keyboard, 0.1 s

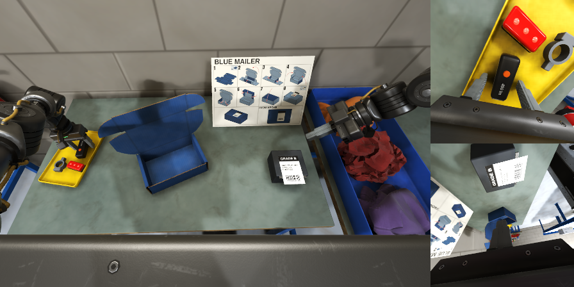R 301 506 342, -70 71 -4, 5 0 -100, 0. L -576 724 439, 0 100 0, -99 0 -15, 63. Base. Head 0 58. Camera 744, 0 85 53, 100 0 0

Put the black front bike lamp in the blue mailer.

L> x40
